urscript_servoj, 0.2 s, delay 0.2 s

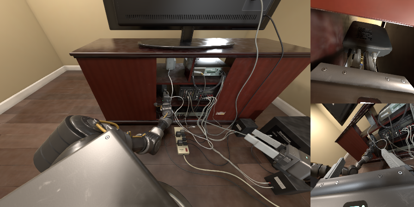R joints 37 26 -16 123 -62 -1 -85, 493 -47 488, 25 97 -7, 86 -25 -43, 110. L joints 31 1 17 62 30 0 78, 714 539 252, 70 72 -3, 8 -3 100, 11. Torso joints 226. Head 45 41. Camera 110 59 812, 53 53 -66, 70 -71 0
servoj([0.6380, 0.4563, -0.2744, 2.1434, -1.0744, -0.0162, -1.4750]) # right
rq_move(0) # right
servoj([0.5386, 0.0180, 0.2983, 1.0865, 0.5306, 0.0036, 1.3601]) # left
rq_move(229) # left
set_torso([0.226])
set_head([0.7798, 0.7216])

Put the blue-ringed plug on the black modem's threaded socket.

servoj([0.5426, 0.0240, 0.3013, 1.0805, 0.5257, 0.0025, 1.3624]) # left
rq_move(254) # left
set_head([0.7821, 0.7209])
